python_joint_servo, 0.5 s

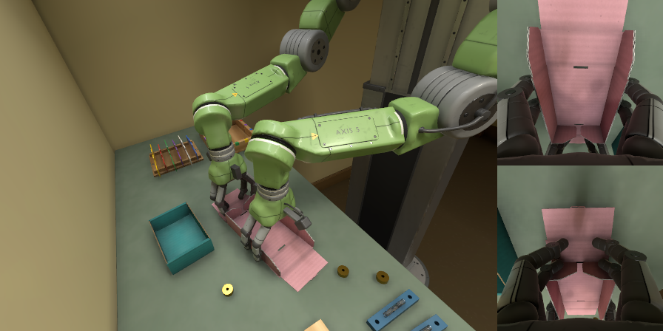R joints -4 -25 60 50 154 103 -31, 434 -150 24, -1 10 -99, -100 -4 0, 33, tips 18 -24 147, 18 25 147, -18 36 147, -18 -35 147. L joints -27 -3 24 72 40 -109 -115, 429 -7 23, 1 -10 -99, 100 4 0, 104, tips 18 60 148, 18 -59 148, -18 -59 148, -18 59 148. Torso joints 822. Base. Camera 639 288 491, -41 -70 -59, -80 58 -13
right.servo_j([-0.065, -0.439, 1.044, 0.877, 2.684, 1.789, -0.544])
right.gripper.move(0.033)
right.move_thumb(0.018, -0.024, 0.147)
right.move_index(0.018, 0.025, 0.147)
right.move_middle(-0.018, 0.036, 0.147)
right.move_ring(-0.018, -0.035, 0.147)
left.servo_j([-0.478, -0.056, 0.413, 1.263, 0.699, -1.904, -2.008])
left.gripper.move(0.104)
left.move_thumb(0.018, 0.060, 0.148)
left.move_index(0.018, -0.059, 0.148)
left.move_middle(-0.018, -0.059, 0.148)
left.move_ring(-0.018, 0.059, 0.148)
torso.move(0.822)
base.move(0.000, 0.000, 0.000)

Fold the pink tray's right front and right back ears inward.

right.servo_j([-0.066, -0.440, 1.044, 0.883, 2.707, 1.793, -0.546])
right.gripper.move(0.000)
right.move_thumb(0.018, -0.006, 0.141)
right.move_index(0.018, 0.000, 0.139)
right.move_middle(-0.018, 0.007, 0.140)
right.move_ring(-0.018, -0.006, 0.140)
left.servo_j([-0.479, -0.055, 0.413, 1.261, 0.698, -1.903, -2.007])
left.gripper.move(0.102)
left.move_index(0.018, -0.058, 0.148)
left.move_middle(-0.018, -0.054, 0.148)
left.move_ring(-0.018, 0.055, 0.149)
